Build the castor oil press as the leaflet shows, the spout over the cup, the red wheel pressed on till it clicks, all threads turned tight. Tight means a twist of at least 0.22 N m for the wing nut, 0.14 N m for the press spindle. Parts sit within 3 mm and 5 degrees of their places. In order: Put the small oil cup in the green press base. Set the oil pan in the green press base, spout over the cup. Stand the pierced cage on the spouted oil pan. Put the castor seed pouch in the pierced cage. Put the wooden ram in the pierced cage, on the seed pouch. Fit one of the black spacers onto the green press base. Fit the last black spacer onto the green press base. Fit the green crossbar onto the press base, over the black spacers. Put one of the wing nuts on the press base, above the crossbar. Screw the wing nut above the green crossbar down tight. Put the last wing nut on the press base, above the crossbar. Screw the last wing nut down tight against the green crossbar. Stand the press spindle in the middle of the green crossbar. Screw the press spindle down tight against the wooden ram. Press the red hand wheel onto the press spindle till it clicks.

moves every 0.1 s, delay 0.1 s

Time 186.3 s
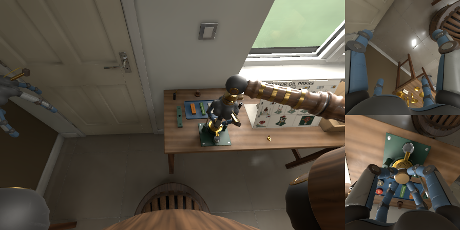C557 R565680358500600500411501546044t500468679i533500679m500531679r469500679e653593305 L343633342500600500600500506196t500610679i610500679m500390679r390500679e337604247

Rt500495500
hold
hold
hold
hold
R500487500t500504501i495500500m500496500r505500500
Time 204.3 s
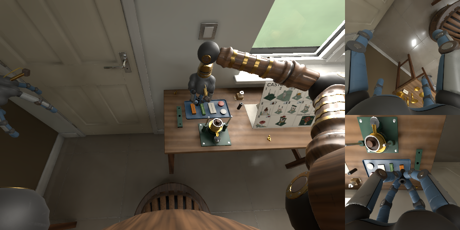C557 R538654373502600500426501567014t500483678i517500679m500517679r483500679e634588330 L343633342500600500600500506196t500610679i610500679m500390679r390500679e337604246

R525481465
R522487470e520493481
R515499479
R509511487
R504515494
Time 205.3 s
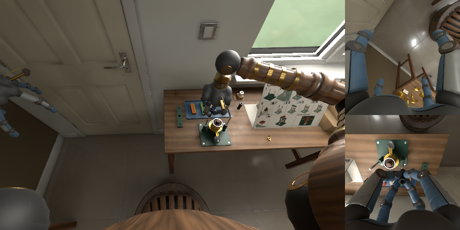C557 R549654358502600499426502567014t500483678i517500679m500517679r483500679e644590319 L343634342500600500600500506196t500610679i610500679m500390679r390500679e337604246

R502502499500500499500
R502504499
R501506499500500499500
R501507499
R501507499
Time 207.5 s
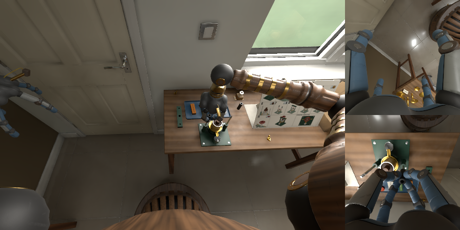C557 R550671358504600498426504567014t500483678i517500679m500516678r483500679e643598317 L343634342500600500600500506196t500610679i610500679m500390679r390500679e337604246

R501518499
R501513499t501510495
R501509499
R501504499
hold
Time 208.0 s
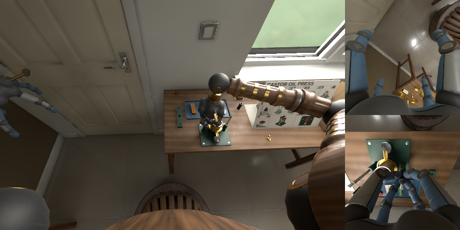C557 R550679358504600498426504567014t500483679i517500679m500516678r483500679e642602316 L343634342500600500600500506196t500610679i610500679m500390679r390500679e337604246

hold
Rt501508496i489499494m499490495r511500494
Rt500503498i496500498m500497498r504500498
Rt500499500i501500500m500501500r499500500
R501500499t500499500i501500500m500501500r499500500
Rt500498500i502500500m500501500r498500500
Rt500498500i502500500m500502500r498500500
Rt500494500i506500500m500506500r494500500
Rt500494500m500507500r493500500
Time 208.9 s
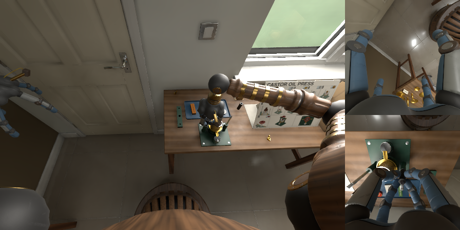C557 R550679358504600498426504567022t500479679i521500679m500520679r479500679e642602316 L343634342500600500600500506196t500610679i610500679m500390679r390500679e337604246

hold
Rr497500500
Ri501500500
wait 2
R501486499500501500500t500495500i506500500m500505500r495500500
R502472500500502500500
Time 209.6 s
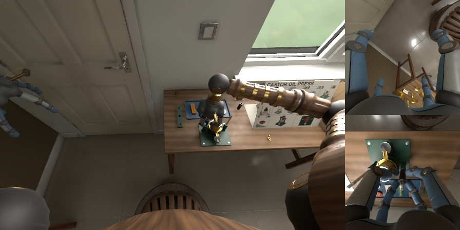C557 R550679358504600498426504568032t500474679i526500679m500526679r474500679e642601316 L343634342500600500600500506196t500610679i610500679m500390679r390500679e337604246

R507463503500504499500i504500500e503480507
R514462508500507497500e505476507
R525469515499508497500
R535481522499508497500
R541495527500508497500
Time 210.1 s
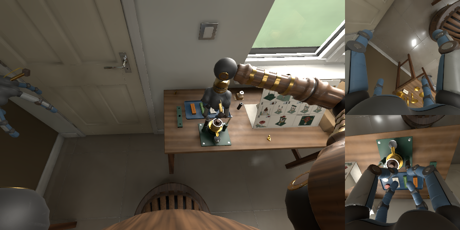C557 R558661363507600497434506575042t500469679i531500679m500531679r469500679e647591317 L343634342500600500600500506196t500610679i610500679m500390679r390500679e337604247

R543505527500508497500
R544509527500509497500e507494493
R543509527500509497500
R542509528500508497500
R542510527500508497500
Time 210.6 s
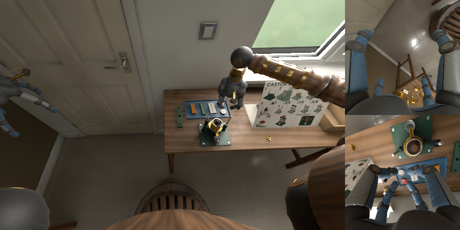C557 R581664379511599495448511585042t500469679i531500679m500531679r469500679e650588312 L343633342500600500600500505196t500610679i610500679m500390679r390500679e337604246

R542510527501508497500e500497501
R542509527501508497500e498496504
R541509526500508496500e496498506
R539511525501507497500e495501507
R534513523501507497500e494502508
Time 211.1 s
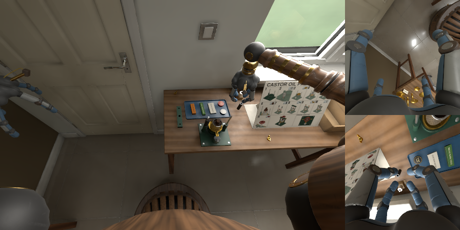C557 R603670394516598491462514591042t500469679i531500679m500531679r469500679e650588313 L343634342500600500600500506196t500610679i610500679m500390679r390500679e337604246

R528515519501506497500
R519518512501504498500
R510520505501503498500
R503518501
R501514500
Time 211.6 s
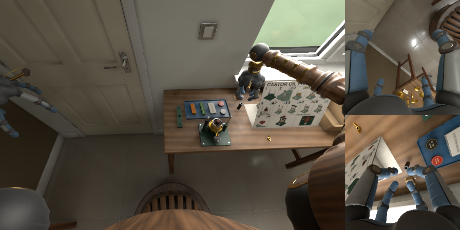C557 R615679401518598490471515595042t500469679i531500679m500531679r469500679e646591315 L343633342500600500600500505196t500610679i610500679m500390679r390500679e336604246

R500508499
hold
hold
hold
R500510499
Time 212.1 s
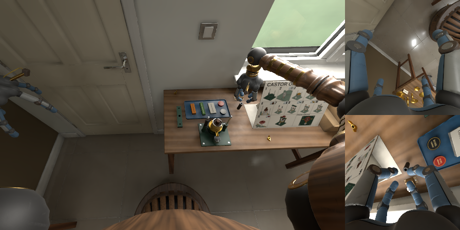C557 R615682401519598491471515595042t500469679i531500679m500531679r469500679e646593315 L343633342500600500600500506196t500610679i610500679m500390679r390500679e336604246

R500521499e494509503
R499526498e493510504
R500524499
R500521499
R501518499
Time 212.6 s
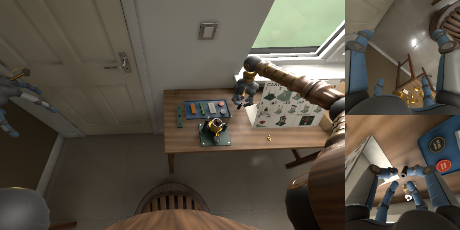C557 R615694401519598490471515595042t500469679i531500679m500531679r469500679e643598316 L343633342500600500600500505196t500610679i610500679m500390679r390500679e336604246

R500514499
R500510499
R500505499
hold
hold
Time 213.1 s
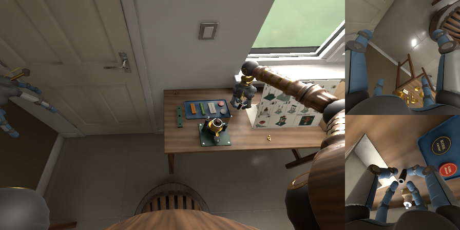C557 R614699401519598491471515595042t500469679i531500679m500531679r469500679e642601316 L343633342500600500600500506196t500610679i610500679m500390679r390500679e337604246

hold
R501499499t500505500i495500500m500495500r506500500
hold
Rt500505500i495500500m500495500r506500500
Rt500505500i495500500m500495500r506500500
Rt500505500i495500500m500495500r506500500
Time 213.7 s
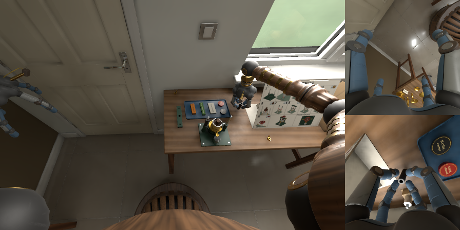C557 R614699401519598491471515595030t500476679i525500679m500525679r476500679e642601316 L343633342500600500600500506196t500610679i610500679m500390679r390500679e337604246

Rt500505500i494500500m500495500r506500500
Rt500505500i494500500m500494500r506500500
Rt500505500i494500500m500494500r506500500
Rt500505500i494500500m500494500r504500499
Rt500502499i497500499m500497499r504500498
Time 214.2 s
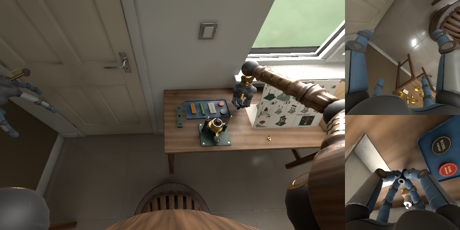C557 R614699401519598491471515595017t500482680i518500680m500519680r482500681e642601316 L343633342500600500600500506196t500610679i610500679m500390679r390500679e337604246

Rt500505496i492500495m500492495r510500494
Rt500509494i487500491m500487491r515500491
Rt500511494i484500491m500484491r517500491
Rt500510495m500485492
Rr516499491
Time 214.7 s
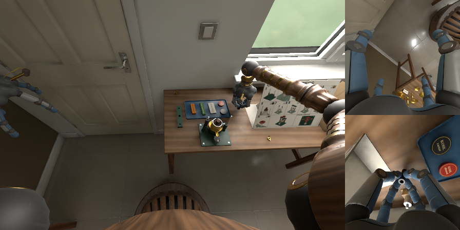C557 R614699401519598491471515595015t500483678i517500679m500517679r484501679e642601316 L343633342500600500600500506196t500610679i610500679m500390679r390500679e336604246

hold
Ri485501491
hold
hold
R500487499
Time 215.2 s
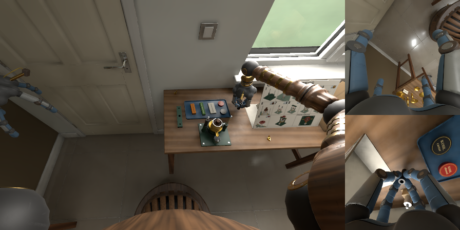C557 R614699401519598491471515595015t500483678i517500679m500517679r484501679e642601316 L343633342500600500600500506196t500610679i610500679m500390679r390500679e336604246

R500474499
R499464497500498501500e508481500
R496458493500497501500e510477499
R491454487500496501500e512478495
R485455480500495501500r516498492e512482492
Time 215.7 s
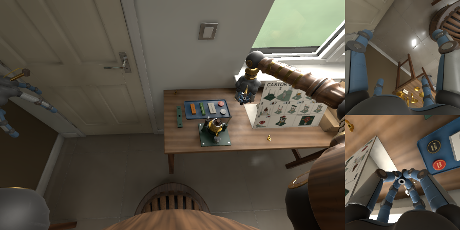C557 R612680398518598492467514593015t500483678i517500679m500517679r484501679e648591313 L343634342500600500600500506196t500610679i610500679m500390679r390500679e336604246

R481459474500495501500e512484490
R478463470499495501500e510484492
R475466468499495502500e509486492
R473469466499495502500
R472473464499495501500
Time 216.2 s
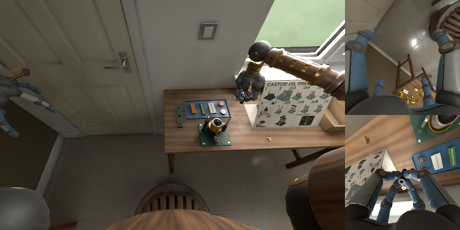C557 R600660383517598495457512590015t500483679i517500679m500517679r484500680e655583307 L343633342500600500600500506196t500610679i610500679m500390679r390500679e336604246

R471474464500495501500
R472476464499495501500i485502492r516497491e504488498
R473479465499495501500e504472502
R475484468499496502500e502475503
R478490472499497502500e499491503
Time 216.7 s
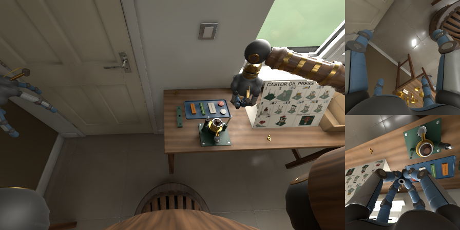C557 R585648364516599497449511585015t500483679i517500679m500517679r484500680e658574305 L343634342500600500600500506196t500610679i610500679m500390679r390500679e337604247

R485502481499498501500e498504503
R493513489499499501500e498507502
R498516495e498509501
R500512498
R500506499
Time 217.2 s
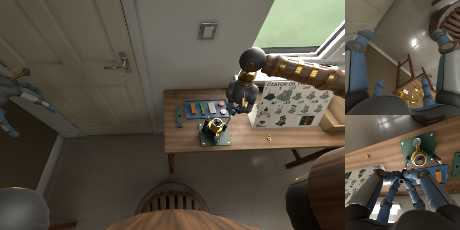C557 R580653359515599497447511584015t500483679i517500679m500517679r484500680e657576305 L343633342500600500600500506196t500610679i610500679m500390679r390500679e336604247

hold
hold
R501501500500499499500
R501504500501499498500
R501507499
R501508499
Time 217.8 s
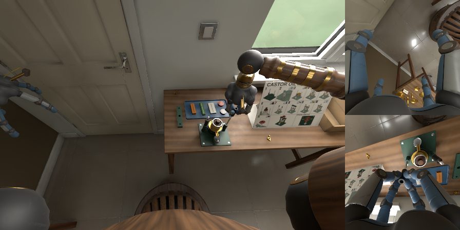C557 R580655359517598497447511584015t500483679i517500679m500517679r484500680e657577306 L343634342500600500600500506196t500610679i610500679m500390679r390500679e337604247

R501506499
R500504499
R500502499
hold
hold
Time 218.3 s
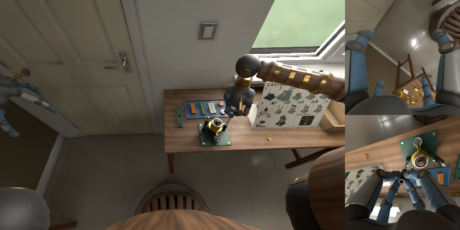C557 R580658359517598497447511584015t500483679i517500679m500517679r484500680e656579306 L343633342500600500600500506196t500610679i610500679m500390679r390500679e337604247

R501503499
R501506499
R501506499
R501504499
R501502499
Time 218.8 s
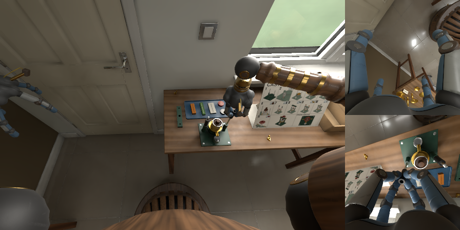C557 R580660359517599497447512584015t500483679i517500679m500517679r484500680e656580306 L343633342500600500600500506196t500610679i610500679m500390679r390500679e337604247

Ri485501492m502486492r517498490
hold
hold
R501511499
R501523499
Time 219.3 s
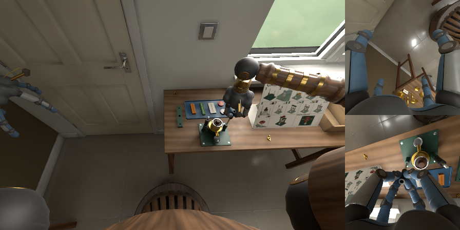C557 R580661359517598497447511584015t500483679i517500679m501517679r484500679e656582306 L343634342500600500600500506196t500610679i610500679m500390679r390500679e337604247

R500528499
R500526499e495513502
R501523499e497509501
R501518499
R500513499
